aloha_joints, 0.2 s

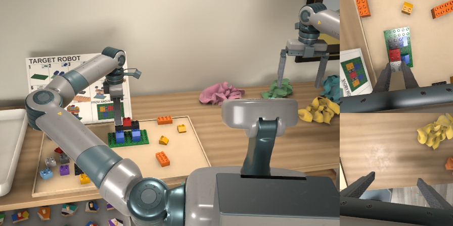R joints 134 29 -121 71 -53 97 -146, 654 -260 260, 0 0 -100, 0 -100 0, 128. L joints 116 54 -106 88 104 -96 -45, 625 420 98, 0 0 -100, -97 -22 0, 30. Torso joints 447. Base. Camera -571 167 859, 85 3 -52, 5 -100 1
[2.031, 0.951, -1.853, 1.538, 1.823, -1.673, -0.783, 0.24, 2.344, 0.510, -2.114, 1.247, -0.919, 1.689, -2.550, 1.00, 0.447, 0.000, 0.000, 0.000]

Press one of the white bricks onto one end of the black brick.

[2.025, 0.952, -1.852, 1.547, 1.819, -1.664, -0.776, 0.00, 2.344, 0.510, -2.114, 1.247, -0.919, 1.689, -2.550, 1.00, 0.447, 0.000, 0.000, 0.000]
